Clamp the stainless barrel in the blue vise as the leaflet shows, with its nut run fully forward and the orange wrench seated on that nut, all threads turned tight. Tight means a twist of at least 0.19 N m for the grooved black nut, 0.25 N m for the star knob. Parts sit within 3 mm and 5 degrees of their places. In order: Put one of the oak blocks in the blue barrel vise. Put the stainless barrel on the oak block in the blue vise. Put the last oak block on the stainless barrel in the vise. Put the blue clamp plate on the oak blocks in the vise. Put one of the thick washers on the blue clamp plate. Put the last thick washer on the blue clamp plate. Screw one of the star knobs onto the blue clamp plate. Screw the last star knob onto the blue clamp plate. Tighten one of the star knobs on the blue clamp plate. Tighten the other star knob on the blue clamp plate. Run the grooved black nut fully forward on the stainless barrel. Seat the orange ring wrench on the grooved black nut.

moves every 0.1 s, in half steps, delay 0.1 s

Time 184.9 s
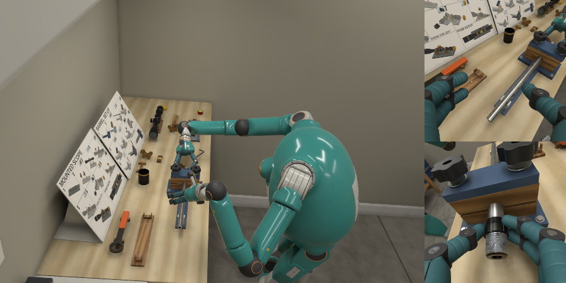C530 R489783667511551415403523501022t500479645i512516646m488522647e557750722 L488746574449557564578500563072t500545645i512456647m488456646e553776518

hold
R502504501t500517493i500489496m500482494
R502500506t500506498i500496499m500494498
R500478523501500502500t500499500i500501500m500501500
R499454542500498508500t500498500i500502500m500502500
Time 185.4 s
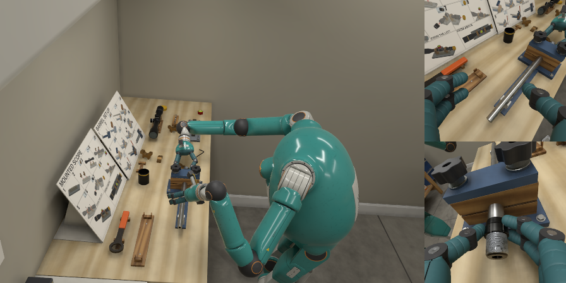C530 R489782668512551415403523501024t500480645i512517646m488525647e557749723 L488746574449557564578500563072t500545645i512456647m488456646e553776518

R505438540502492520500t500495501i500504500m500501500e510468537
R514438521503482532500t500490501i500512501m500508500
R524452489507468546500t500490501i500513501m500508500
R529466465507456554500t500492500i500511500
